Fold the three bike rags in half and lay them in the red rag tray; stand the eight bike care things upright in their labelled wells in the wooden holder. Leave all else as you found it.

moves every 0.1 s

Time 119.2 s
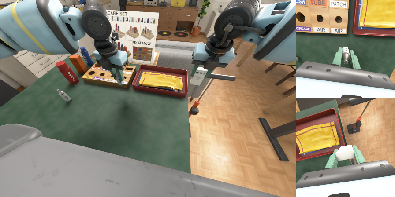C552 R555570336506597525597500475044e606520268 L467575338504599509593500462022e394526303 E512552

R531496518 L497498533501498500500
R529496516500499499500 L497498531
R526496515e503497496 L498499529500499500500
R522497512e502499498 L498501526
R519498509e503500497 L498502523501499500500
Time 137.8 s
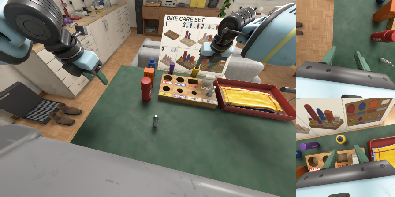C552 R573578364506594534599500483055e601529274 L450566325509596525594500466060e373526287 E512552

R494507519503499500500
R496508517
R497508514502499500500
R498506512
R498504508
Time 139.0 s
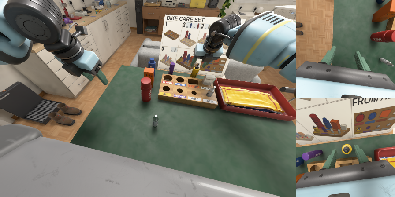C552 R571582373505593537599500485055e591533280 L450566325509596525594500466060e373526287 E512552

R501506502
R502508503
R502510503
R501512503500500500497
R500513502
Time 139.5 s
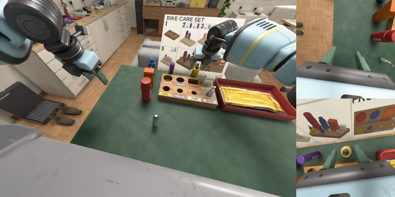C552 R572586374505593537599500485055e590535280 L450566325509596525594500466060e373526287 E512552

R500513500
R501511500
R501510500
R500507500
R499504500
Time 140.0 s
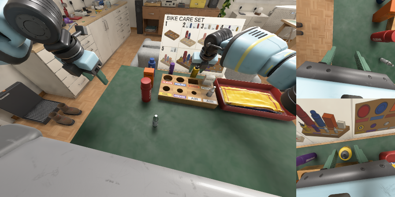C552 R572593374505593537599500485052e590538281 L450566325509596525594500466060e373526287 E512552

R500502500
hold
hold
hold
R500499500500500500497
hold
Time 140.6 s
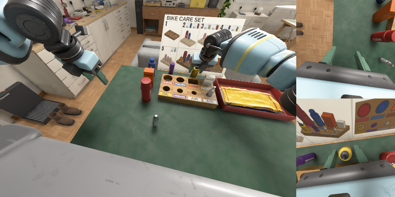C552 R572594374505593537599500485049e590539281 L450566325509596525594500466060e373526287 E512552

R500500500501500500497
hold
R500500500500500500497
hold
R499500500500500500497
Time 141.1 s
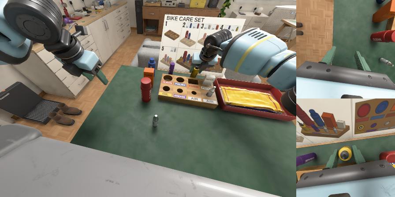C552 R572593374505593537599500485043e591539280 L450566325509596525594500466060e373526287 E512552

hold
R500500500500500500497
hold
R500500500500500500497
hold
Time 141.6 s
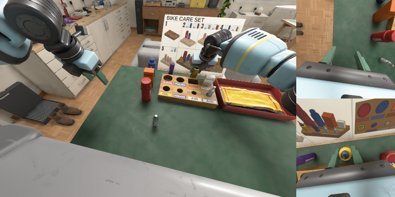C552 R572593374505593537599500485035e591539280 L450566325509596525594500466060e373526287 E512552

R500500500500500500497
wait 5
R500498500500500500497
R500496500
R500491500
R500488500
R499483499
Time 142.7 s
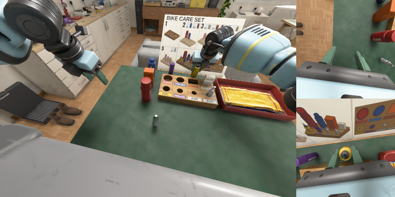C552 R572590374506593537599500485034e591537280 L450566325509596525594500466060e373526287 E512552

R498481498e500486499
R496479496
R492480494
R488482491500499499500
R484485487
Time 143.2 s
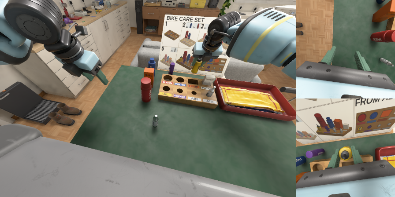C552 R568580372506593537599500485034e592530279 L450566325509596525594500466060e373526287 E512552

R479489483500499500500
R474493481499498501500
R471495480499497500500
R470497478500497500500
R469498478
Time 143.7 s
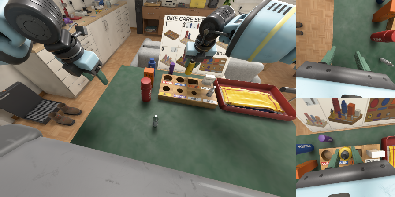C552 R554576361504593537599500489034e594526277 L450567325509596525594500466060e373526287 E512552

R469497478500498500500
R468498478500497500500
R468498478499497500500
R470499479499497500500
R472500480
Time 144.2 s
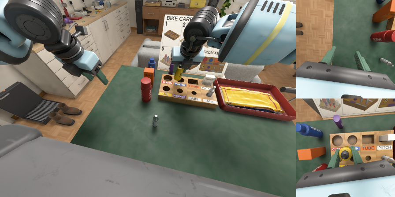C552 R536575349503593537600499494034e592523278 L450566325509596525594500466060e373526287 E512552

R476502483500498501500
R479503486
R484504489500498500500
R488503492
R493503495
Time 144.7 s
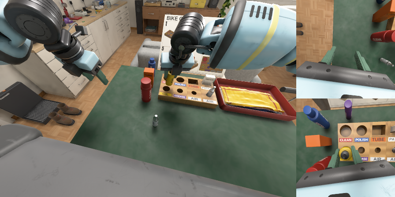C552 R526576342501593538600500497034e589522279 L450566325509596525594500466060e373526287 E512552

R496502497
hold
hold
hold
R500501500
R500503500
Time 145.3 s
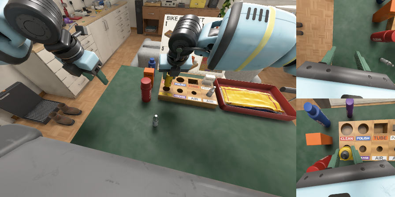C552 R525577342501593538600500497034e588522279 L450566325509596525594500466060e373526287 E512552

R499506501
R499508502
R499508501e498501501
R499508501e499499500
R500507500e499502501
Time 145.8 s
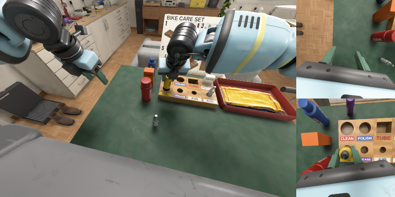C552 R524581342501593538600500497034e587523280 L450566325509596525594500466060e373526287 E512552

R500506500
R500505500
hold
R500501500
hold
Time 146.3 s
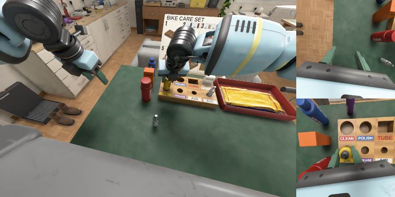C552 R524583342501593538600500497034e587524280 L450566325509596525594500466060e373526287 E512552

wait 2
R500500500
R500501500
R500503500
R499505500
R499506499
R500507499
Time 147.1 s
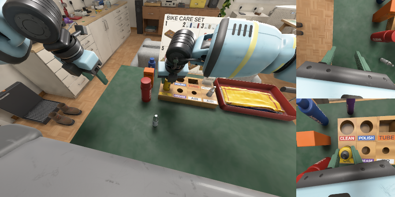C552 R524585342501593538600500497034e587525280 L450566325509596525594500466060e373526287 E512552

R501507500
R500507500
R500507500
R500508500
R500507500
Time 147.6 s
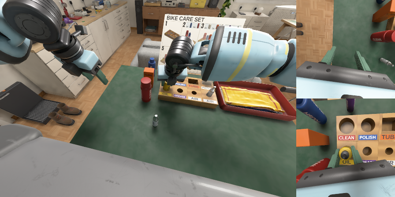C552 R524589342501593538600500497034e587528281 L450566325509596525594500466060e373526287 E512552

R500506500
R500505500
R500503500
hold
hold
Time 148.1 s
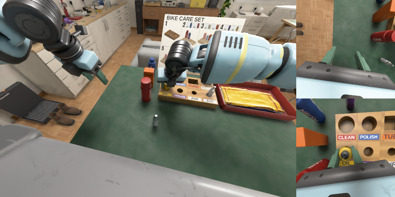C552 R524591342501593538600500497034e587529281 L450566325509596525594500466060e373526287 E512552

R500501500500500500516
R500500500
hold
hold
hold
R500500500
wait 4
R500498500
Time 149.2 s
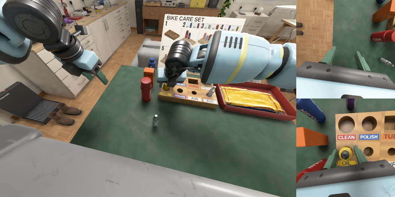C552 R524591342501593538600500497050e587529281 L450566325509596525594500466060e373526287 E512552

R500496500
R500491500
R500488500
R500484500
R500481500
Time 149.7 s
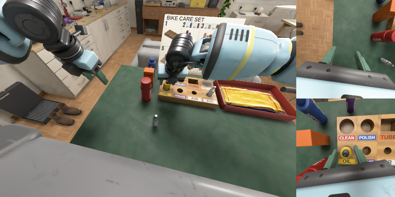C552 R524587342501593538600500497050e587526280 L450566325509596525594500466060e373526287 E512552

R501480502
R502481505
R504485510500499500500
R505488515
R508492523501499500500
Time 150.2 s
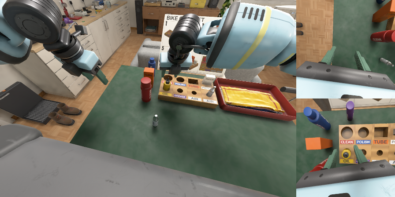C552 R526577345501593538600500498050e587523280 L450566325509596525594500466060e373526287 E512552

R510495528502498500500
R512498530502498500500
R512499532501498500500
R510501530501498500500
R509502528502498500500
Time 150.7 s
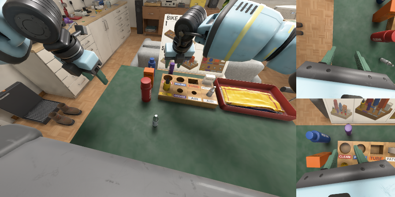C552 R532575361499592539600500501050e582526282 L450566325509596525594500466060e373526287 E512552

R508504525
R507506523501499500500
R505508521502499500500
R504508518
R504507515
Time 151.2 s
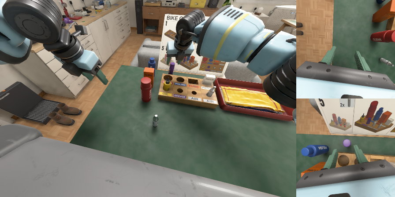C552 R536579375498591542600500504050e574531285 L450566325509596525594500466060e373526287 E512552

R502505512
R502504509
R501503505
R500501502
R500500501501499500500
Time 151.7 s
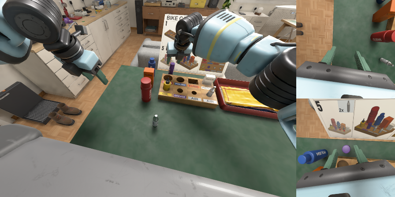C552 R537581379498591542600500504050e570533286 L450566325509596525594500466060e373526287 E512552

hold
R500500500500500500500
hold
R500500500
R500501500
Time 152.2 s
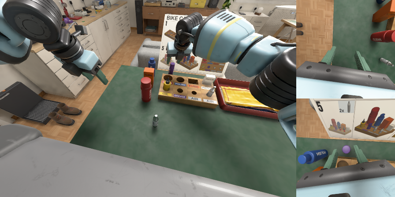C552 R537581379498591542600500504050e570533286 L450566325509596525594500466060e373526287 E512552

R500503501
R501506503
R501508504500500500497
R500510504
R500512503
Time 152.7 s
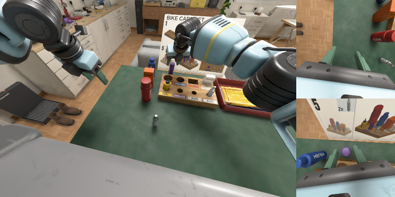C552 R537585381498591542600500504047e568535287 L450566325509596525594500466060e373526287 E512552

R500513502
R500513501
R500512500
R500510500500500500497
R500507500
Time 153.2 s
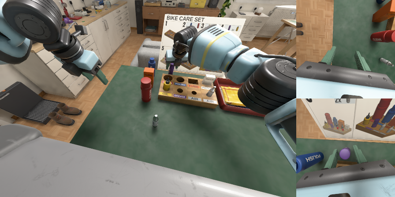C552 R537591381498591542600500504047e567539287 L450566325509596525594500466060e373526287 E512552

R500504500
hold
hold
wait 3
R499500500500500500497
hold
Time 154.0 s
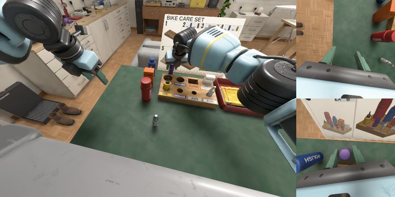C552 R537592381498591542600500504041e567539287 L450566325509596525594500466060e373526287 E512552

R500500500500500500497
hold
R500500500500500500497
hold
R500500500500500500497
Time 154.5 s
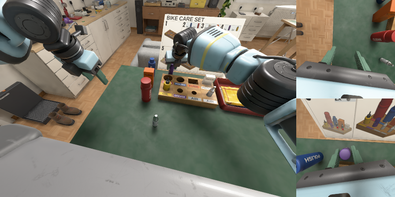C552 R537592381498591542600500504035e567539287 L450566325509596525594500466060e373526287 E512552

hold
R500500500500500500497
hold
R500500500500500500497
hold
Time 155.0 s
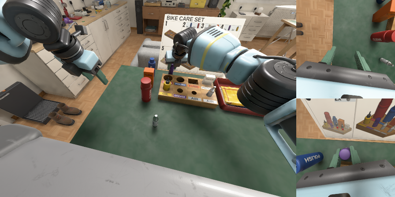C552 R537592381498591542600500504027e567539287 L450566325509596525594500466060e373526287 E512552

R500500500500500500497
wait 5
R500498500
R500496500
R500491500
R500487500
R500483499
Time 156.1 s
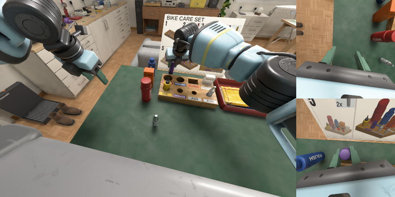C552 R537588381498591542600500504027e567537287 L450566325509596525594500466060e373526287 E512552

R501480497
R502479493500501500500
R503479489
R504483483500502500500
R504485477500503500500
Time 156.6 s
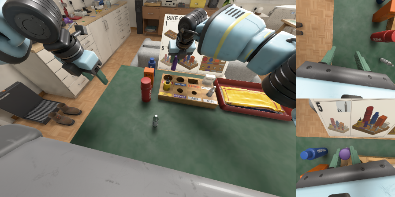C552 R538577376499590543600500502027e575531285 L450566325509596525594500466060e373526287 E512552

R504490471499503500500e529483490
R505493467499503500500
R505495463500503500500
R505497461500504500500
R505498462499504500500
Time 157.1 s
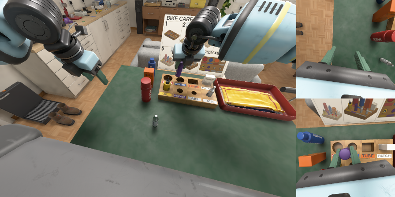C552 R540574357502590543600500496027e592523278 L450566325509596525594500466060e373526287 E512552

R504500465499503500500
R503502469499503500500
R502503473
R501503479500501500500
R501504485500501500500
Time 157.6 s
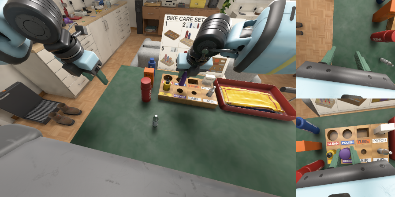C552 R541575341504590542600500491027e601521272 L450566325509596525594500466060e373526287 E512552

R500503491
R500502495
R500501497
hold
R500500500500501500500
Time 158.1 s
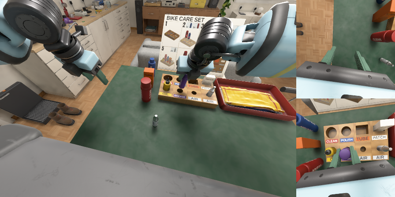C552 R542576338504591542600500491027e602521271 L450566325509596525594500466060e373526287 E512552

hold
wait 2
R500501500
R500503500
R500504500
R500504500
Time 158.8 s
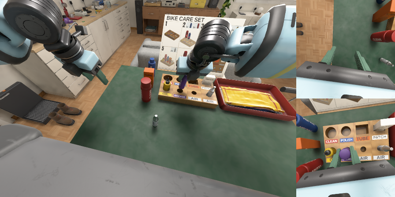C552 R542577338504591542599500490027e602522272 L450566325509596525594500466060e373526287 E512552

R500504500
R500504500
R500504500
R500504500
R500504500
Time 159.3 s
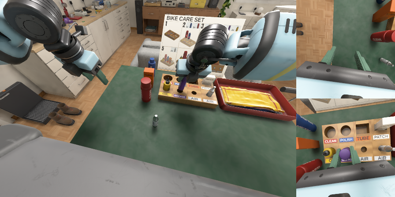C552 R542579338504591542599500490027e602523272 L450566325509596525594500466060e373526287 E512552

R500504501
R500504501
R499505500
R499505500
R500505500
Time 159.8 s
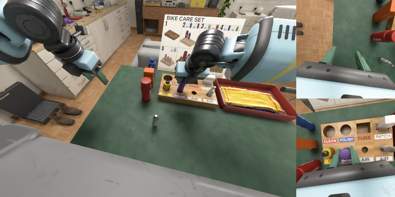C552 R541582338504591542599500490027e602524272 L450566325509596525594500466060e373526287 E512552

R500505500
R500506500
R500507500
R500508500
R500508500
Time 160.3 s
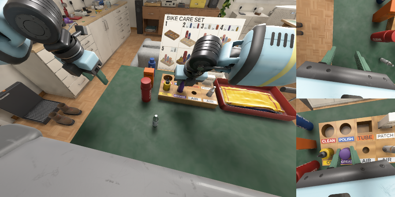C552 R542585339505591542599500490027e602526273 L450566325509596525594500466060e373526287 E512552

R500507500
R500507500
R500507500
R500506500
R500505500
